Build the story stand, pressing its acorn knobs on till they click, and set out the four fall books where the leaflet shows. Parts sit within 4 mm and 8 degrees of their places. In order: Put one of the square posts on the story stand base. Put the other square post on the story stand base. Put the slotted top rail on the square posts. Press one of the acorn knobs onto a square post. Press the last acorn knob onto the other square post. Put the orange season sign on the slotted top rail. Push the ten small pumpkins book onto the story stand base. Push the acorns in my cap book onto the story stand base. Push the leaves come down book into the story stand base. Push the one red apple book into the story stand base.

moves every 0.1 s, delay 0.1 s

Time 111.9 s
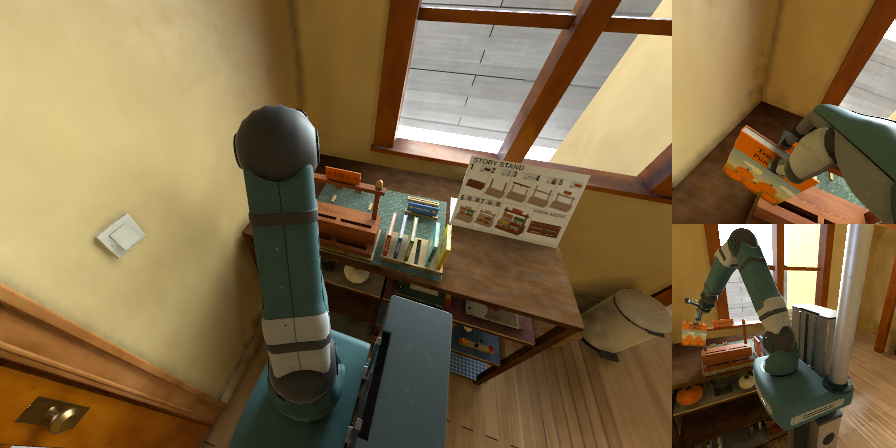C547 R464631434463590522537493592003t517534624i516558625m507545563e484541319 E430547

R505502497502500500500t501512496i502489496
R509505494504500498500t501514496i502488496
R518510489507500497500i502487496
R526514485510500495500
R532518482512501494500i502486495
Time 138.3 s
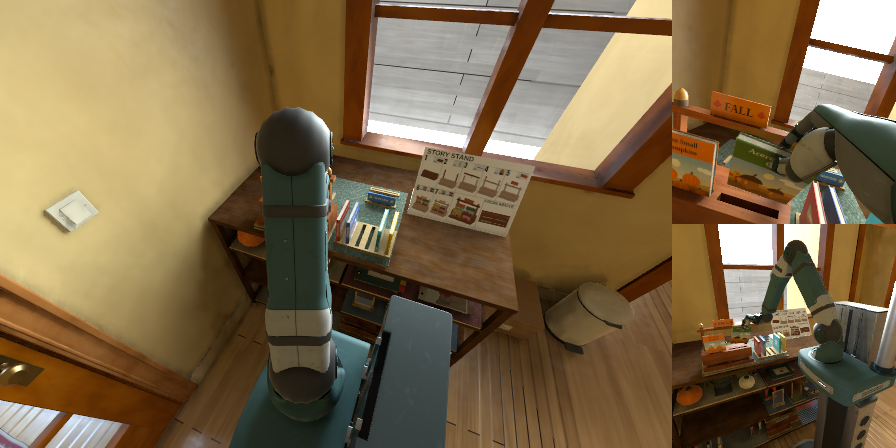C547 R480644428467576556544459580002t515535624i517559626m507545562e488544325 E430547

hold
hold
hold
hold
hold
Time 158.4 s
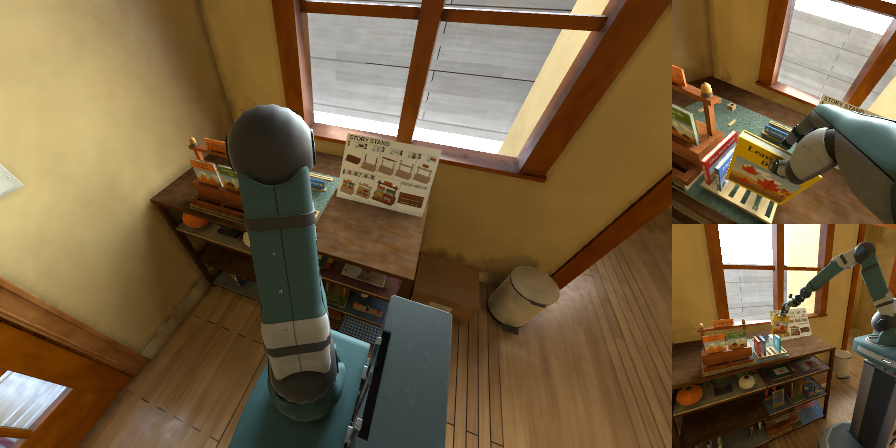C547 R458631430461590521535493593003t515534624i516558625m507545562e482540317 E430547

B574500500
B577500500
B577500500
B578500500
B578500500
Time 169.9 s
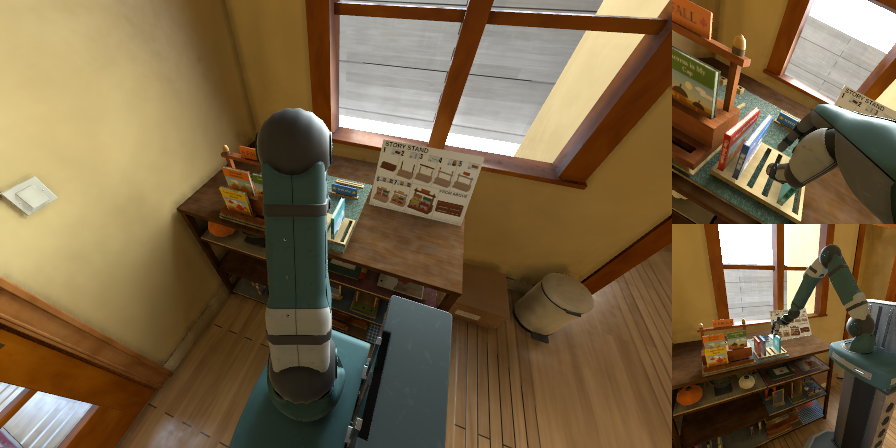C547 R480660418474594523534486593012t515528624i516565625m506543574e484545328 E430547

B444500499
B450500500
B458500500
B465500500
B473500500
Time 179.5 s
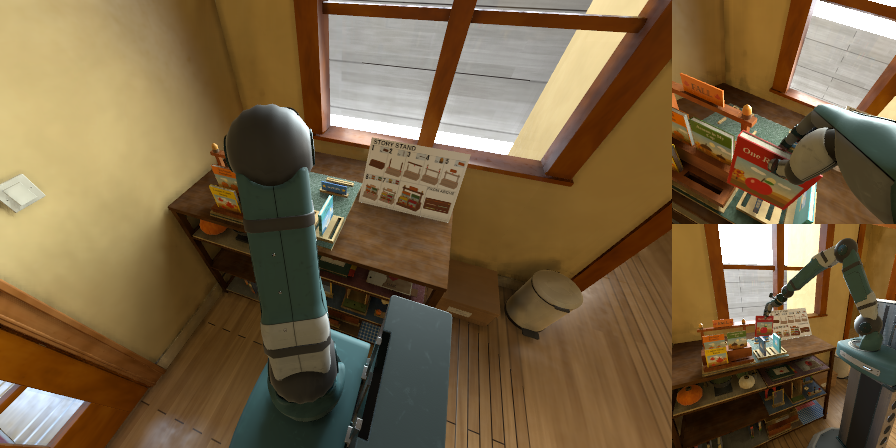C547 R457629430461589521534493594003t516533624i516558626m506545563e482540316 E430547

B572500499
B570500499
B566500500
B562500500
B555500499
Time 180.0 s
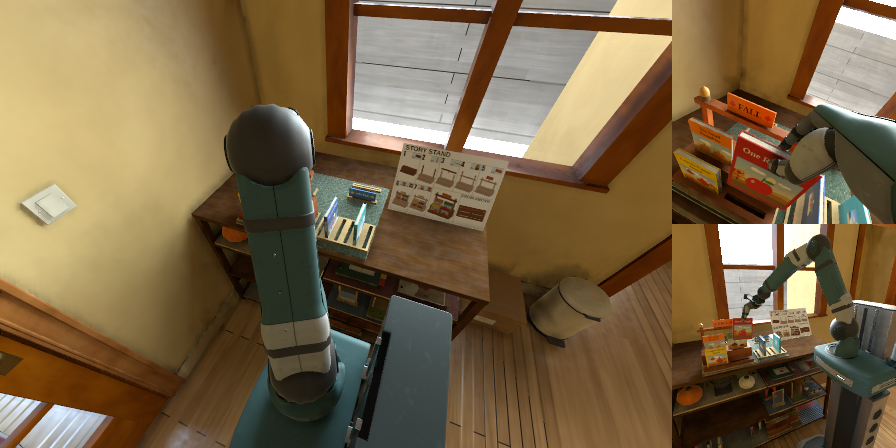C547 R458629430461590521534493594003t516533624i516558626m506545563e483540316 E430547

B547500499
B536500500
B526500500
B514500500
hold
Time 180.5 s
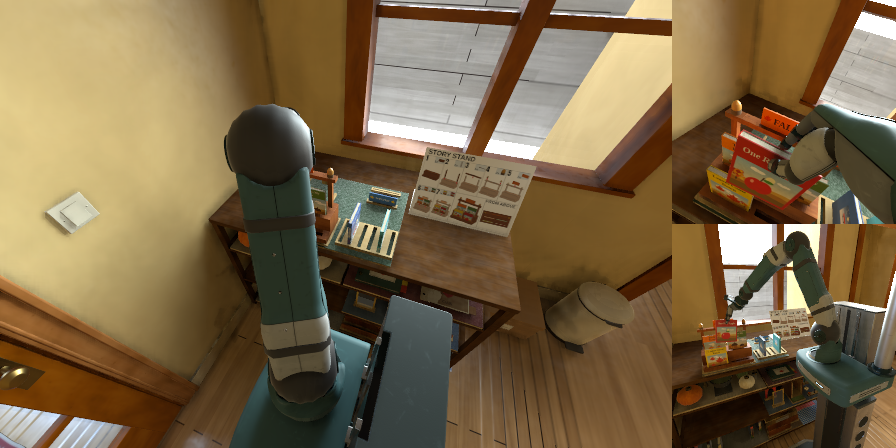C547 R458629430461590521534493594003t516533624i516558626m506545563e483540316 E430547

hold
hold
hold
hold
Rt500509498i501490497
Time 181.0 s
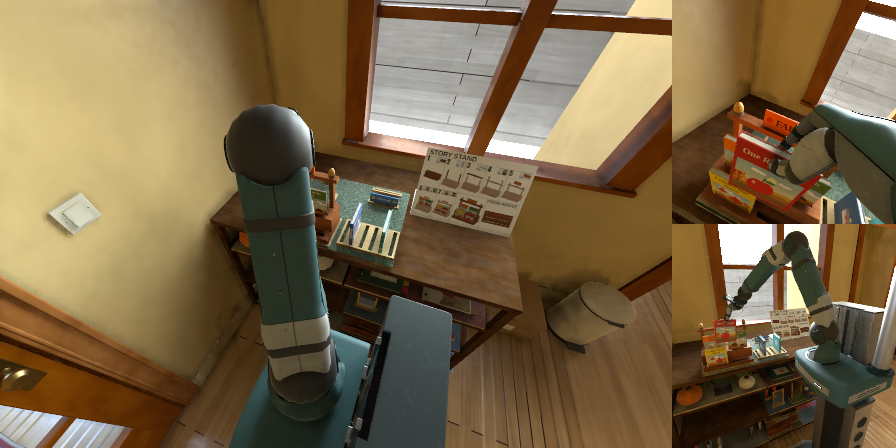C547 R458629430461590521534493594003t516533624i516558626m506545563e482540316 E430547

hold
hold
hold
hold
R506500495500500499500t502511497i502489496
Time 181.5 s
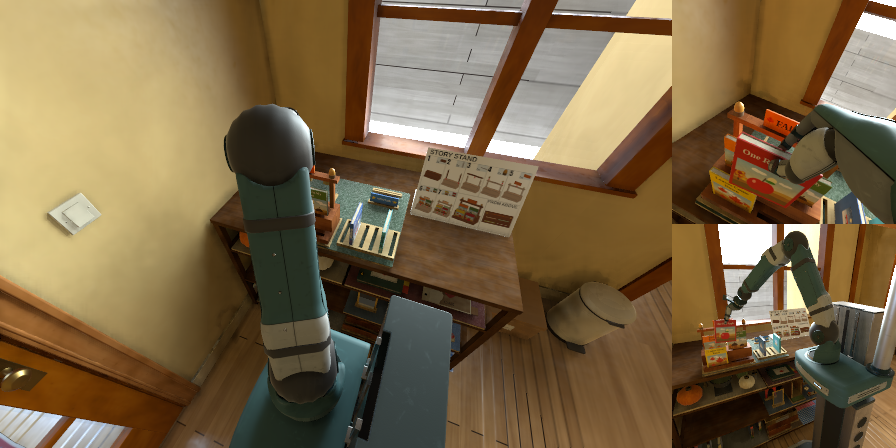C547 R458629430461590521534493594003t515533624i516557626m506545563e482540316 E430547

R513501490501500498500t502513496i502487495
R523503482502500496500t502515496i502485495
R532505475502500494500t502515495
R538509470503500493500
R539515470505501493500
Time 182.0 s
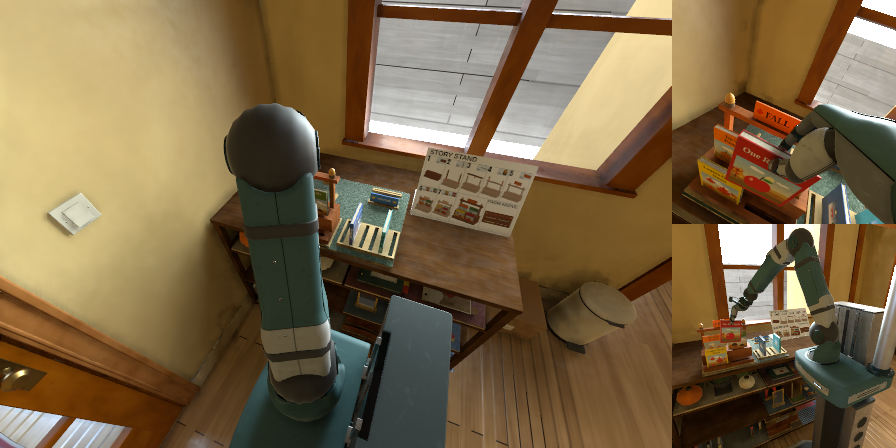C547 R466630424465591523534489594002t515534624i516557626m506545563e485537311 E430547

R529526477508502495500
R516536486511502498500
R506542494513502501500
R501543498514502502500
R499542499514501503500
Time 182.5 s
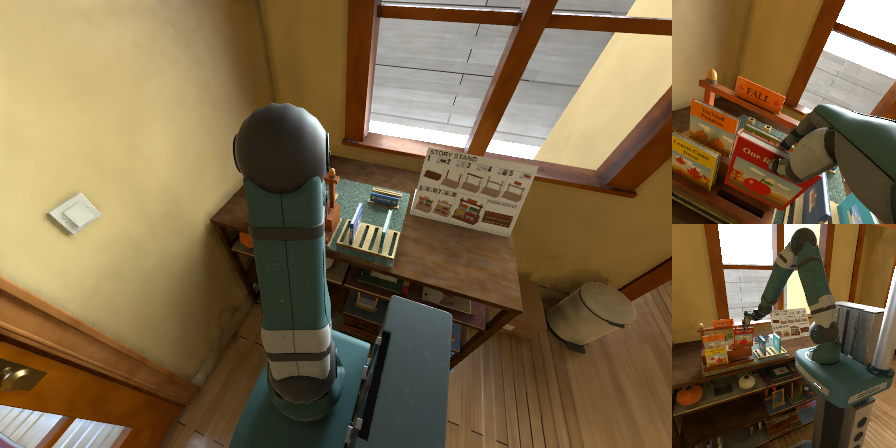C547 R478644414472588538535473590002t515534624i516558626m506545563e487538313 E430547

R499540499514501503500
R499531499511501503500
R499522499508501502500
R499510499
hold
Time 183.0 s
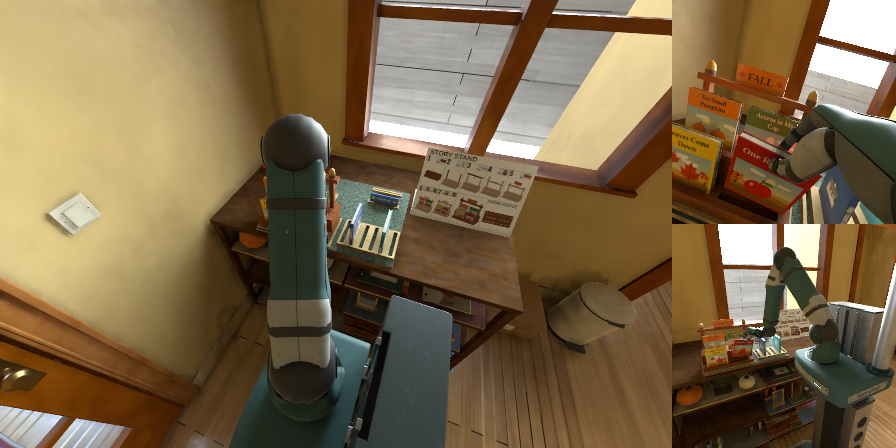C547 R478662414469577555539457582002t515534624i516558626m506545563e487551334 E430547

hold
R500501499502501502500
R500502499504501503500
R500504499505501504500
R500504499505501504500
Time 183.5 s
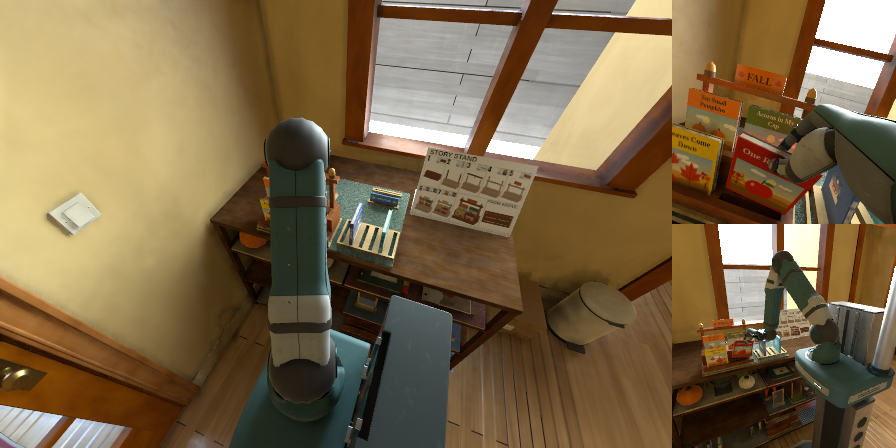C547 R477663414467574558540455580002t515534624i516558626m506545563e486553338 E430547

hold
hold
R500499500501500500500
hold
hold
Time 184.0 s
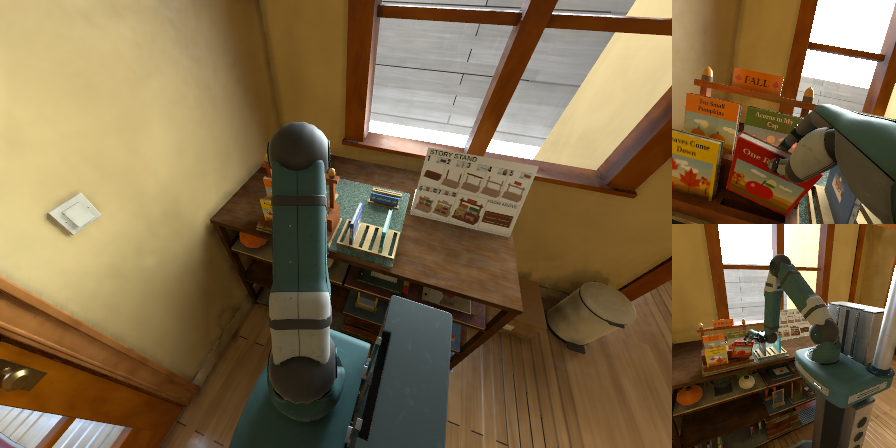C547 R477664414466570562543453577002t515534624i516558626m506545563e486556341 E430547

R500502500
R499504501501500501500
R498504501t502513496i503484494
R496504501501499501500
R495503499501499501500
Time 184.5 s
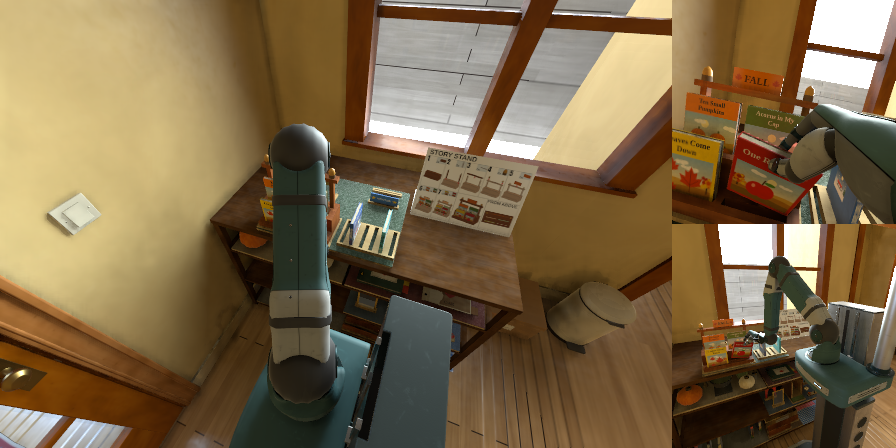C547 R477665415465570563543452577002t515534624i516558626m506545563e486558342 E430547

R494502497
R495502496501499501500
R497501496500500501500
R502499503494501502500
R507496511488502502500
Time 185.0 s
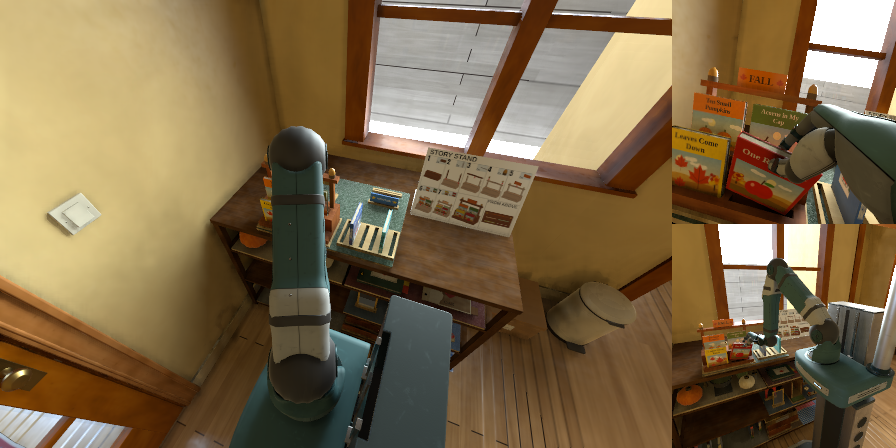C547 R475667414463568563543452577002t516534624i516558626m506545563e485559344 E430547

R510496515486502500500
R510497514486502499500
R507499513488501499500
R504500511490500498500
R502500506494500498500
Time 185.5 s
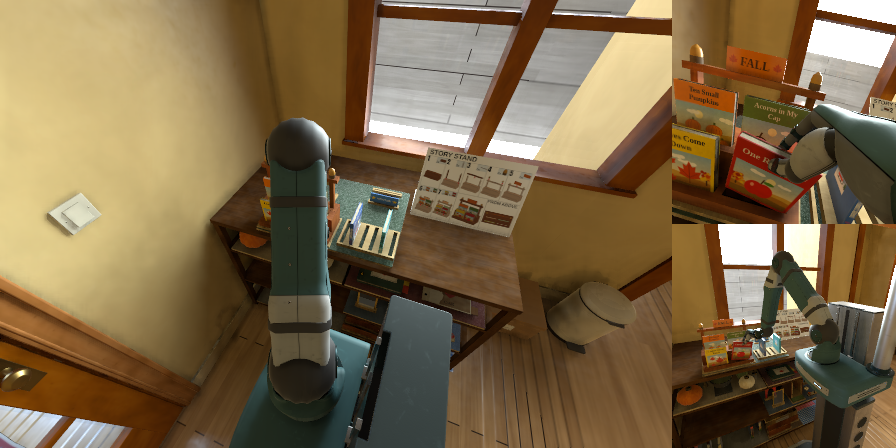C547 R478667420464580548546470584002t516534624i516558626m506545563e487553337 E430547

hold
R501499500500500500500
R501499500500500500500
hold
hold
R498503504497498498500
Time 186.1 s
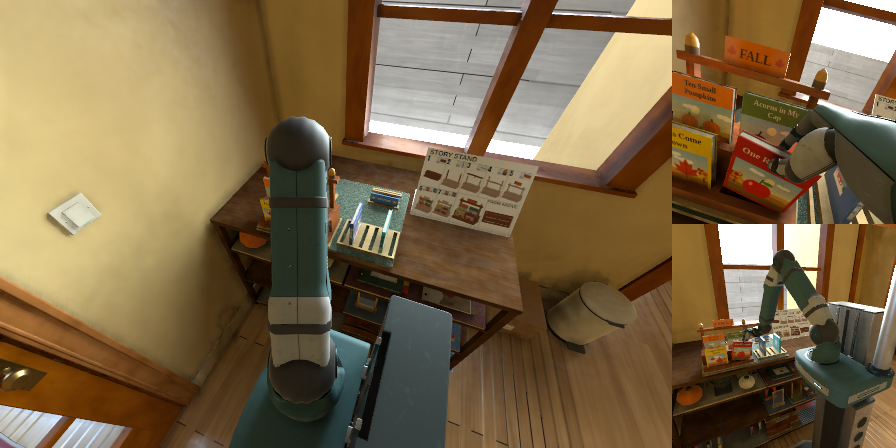C547 R479667421465583543545475586002t516534624i516558626m506545563e487552336 E430547

R496506508494497496500
R496508509494497497500
R497507507495498498500
R499506503
R499503502
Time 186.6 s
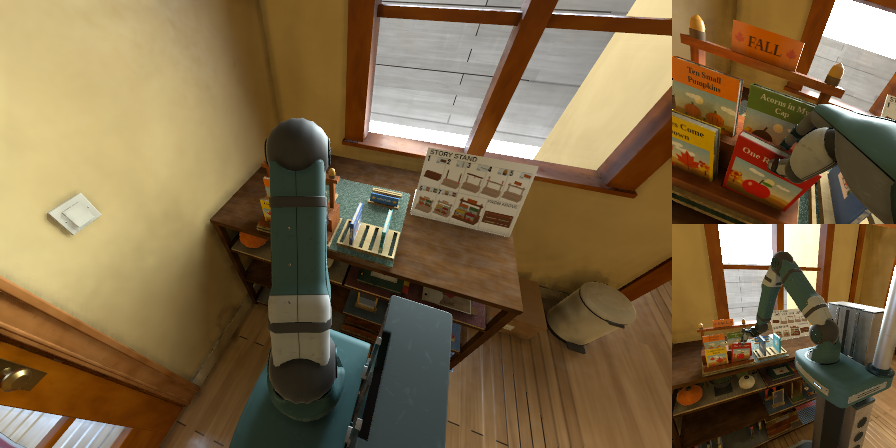C547 R477670424467588535541480589002t516534624i516558626m506545563e487553338 E430547

R496503502501500501500
R493504502501500502500
R492504503501500502500
R493504503
R495503502501500501500
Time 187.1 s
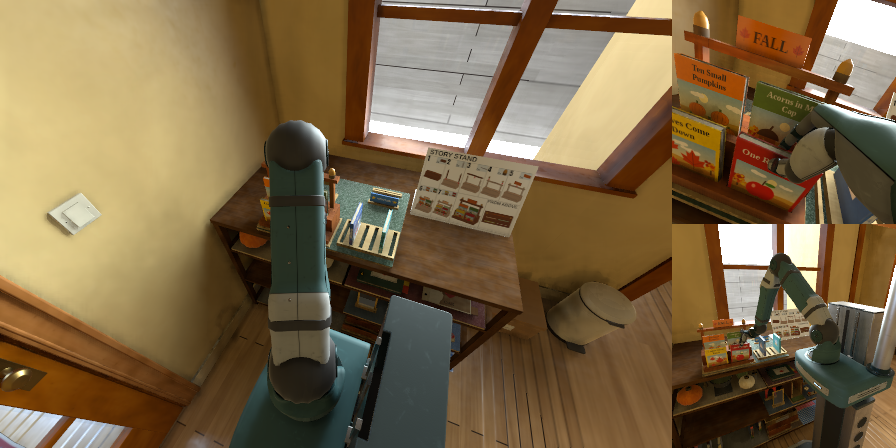C547 R475672425466587535541480589002t516534624i516558626m506545563e486555340 E430547

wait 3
R500501500t501510497i502488496
Rt500503499i500496499
Rt500499500i500501500
Rt500497500i500503500
Rt500495500i500505499
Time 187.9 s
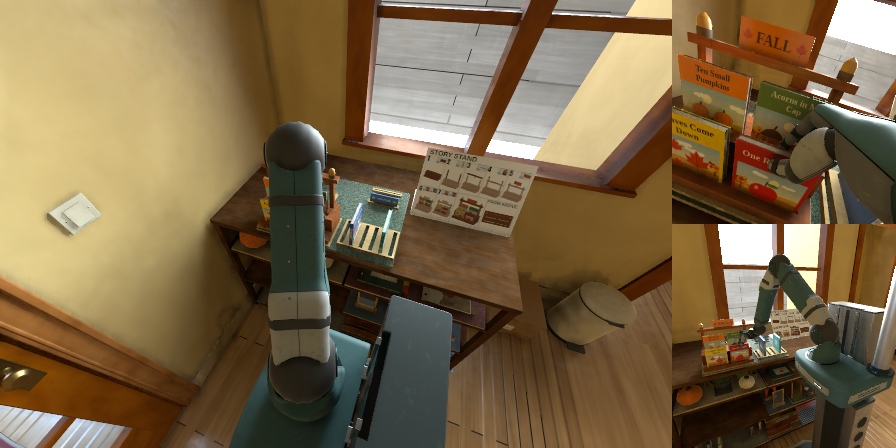C547 R474673426465587535541480589004t516533624i516559626m506545563e485556340 E430547

Rt500492500i499508499m500499505
Rt500496500i499506499m500499504
Rt499499500i499503500m500499507
Rm500500504
Ri500499500m500501504
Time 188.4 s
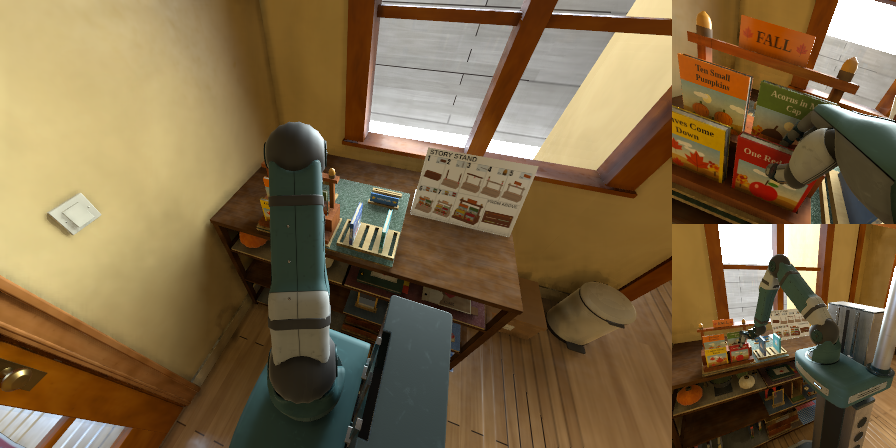C547 R474673426465587536541480589014t516527624i515567625m507544568e485556341 E430547

Rm500500502
Ri500499500m500500502
Rm500500502
R500499500m500500502
R500492500
R500483499m500500501
R498471493500499500500
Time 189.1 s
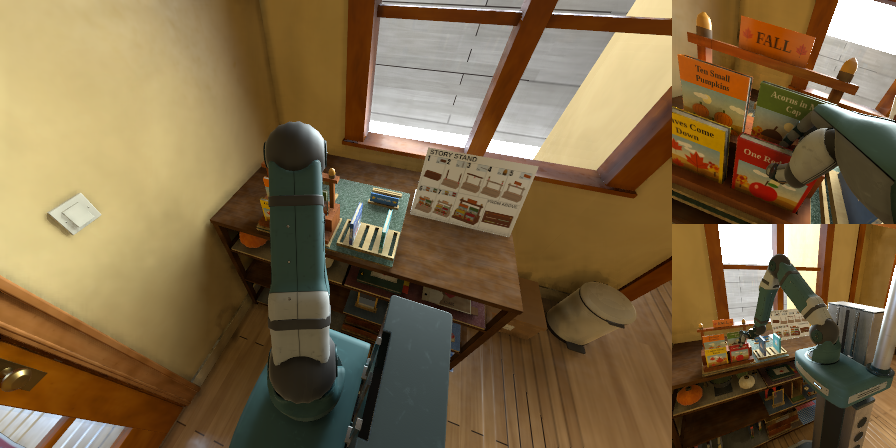C547 R474672426465587535541480589013t515527624i515566626m507544573e485555340 E430547

R495462485
R491456475500498500500
R487455468499497500500
R486457466499497500500
R487461468500497500500
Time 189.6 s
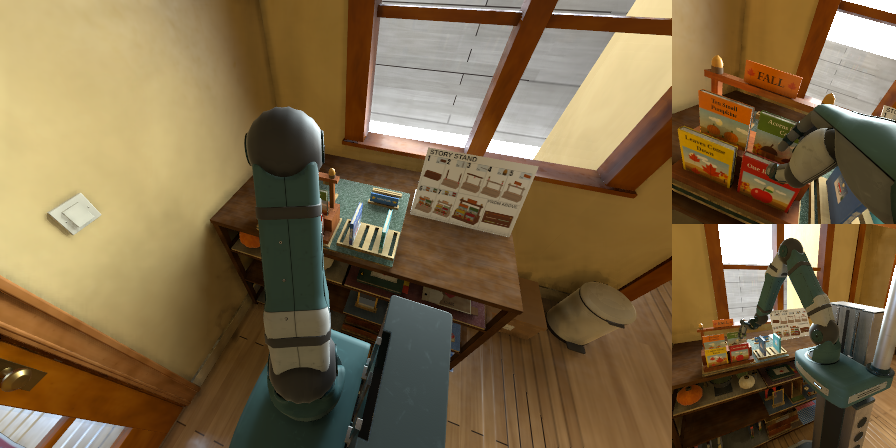C547 R471655418464587535539480590013t515527624i515566626m507544574e485542321 E430547

R490470475500497500500
R493481484
R495491493
hold
hold
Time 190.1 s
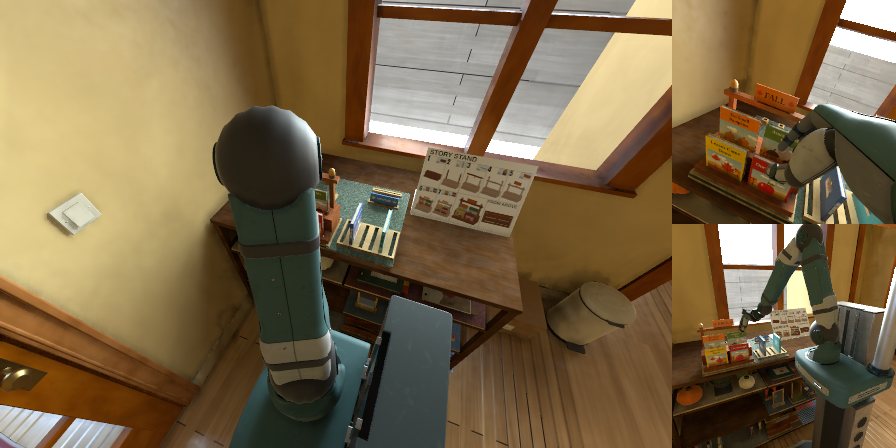C547 R467639406463587533535480591013t515527624i515566626m507544574e485535304 E430547

hold
R500500500
hold
hold
hold
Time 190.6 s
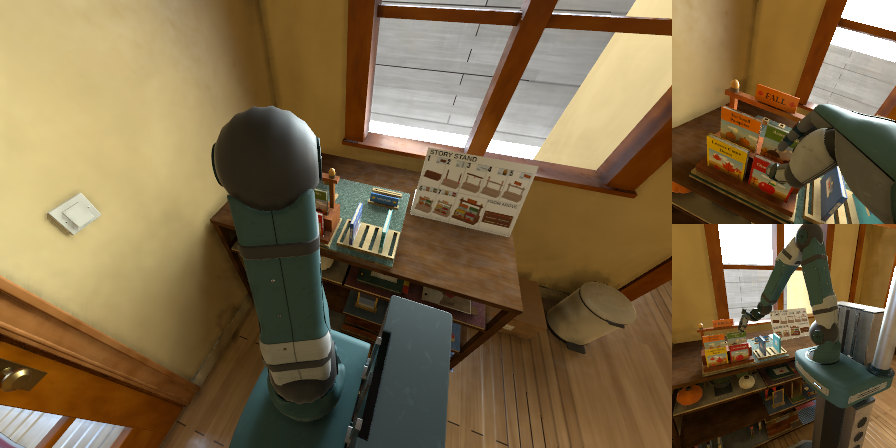C547 R466639406463587533535480592013t515527624i515566626m507544574e485535303 E430547

hold
hold
hold
hold
hold
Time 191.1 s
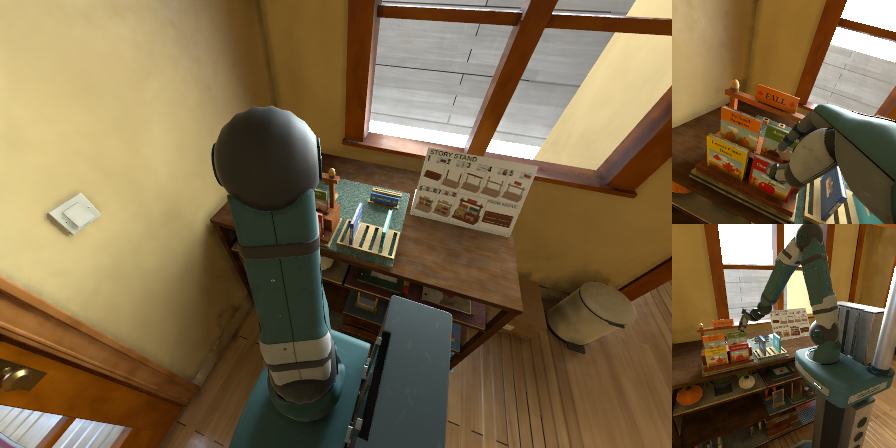C547 R466639406463587533535480592013t515527624i515566626m507544574e485535303 E430547

done
